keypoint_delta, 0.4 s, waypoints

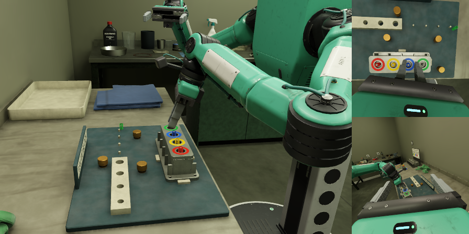R -39 62 1040, -16 13 -98, -99 -1 16, 110. L 2 311 765, -34 94 -1, -2 0 100, 21. Camera 424, 1 36 93, 100 -3 0

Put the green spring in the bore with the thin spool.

R500500501 L440470556504500512496500504
